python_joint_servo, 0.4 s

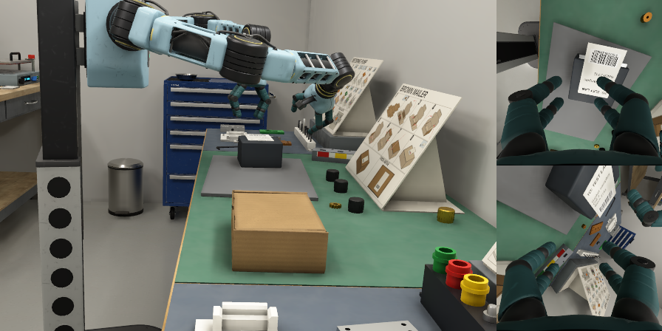R joints 72 41 -75 70 -57 67 81, 571 -111 162, 0 77 -64, -44 58 69, 65, tips 19 -41 132, 19 41 131, -19 40 131, -19 -40 131. L joints 93 15 -95 94 -84 86 78, 421 -12 160, -6 0 -100, 100 0 -6, 48, tips 18 32 131, 19 -32 131, -19 -33 131, -19 32 131. Torso joints 764. Base. Camera -37 -1513 357, 29 93 -22, 96 -29 4
right.servo_j([1.248, 0.719, -1.315, 1.229, -0.987, 1.170, 1.405])
right.gripper.move(0.065)
right.move_thumb(0.019, -0.041, 0.132)
right.move_index(0.019, 0.041, 0.131)
right.move_middle(-0.019, 0.040, 0.131)
right.move_ring(-0.019, -0.040, 0.131)
left.servo_j([1.626, 0.265, -1.657, 1.634, -1.461, 1.506, 1.358])
left.gripper.move(0.048)
left.move_thumb(0.018, 0.032, 0.131)
left.move_index(0.019, -0.032, 0.131)
left.move_middle(-0.019, -0.033, 0.131)
left.move_ring(-0.019, 0.032, 0.131)
torso.move(0.764)
base.move(0.000, 0.000, 0.000)

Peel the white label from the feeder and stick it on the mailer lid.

right.gripper.move(0.066)
right.move_ring(-0.019, -0.041, 0.131)
left.servo_j([1.609, 0.443, -1.676, 1.839, -1.625, 1.346, 1.169])
left.gripper.move(0.033)
left.move_thumb(0.018, 0.023, 0.131)
left.move_index(0.019, -0.025, 0.130)
left.move_middle(-0.019, -0.025, 0.130)
left.move_ring(-0.019, 0.024, 0.131)
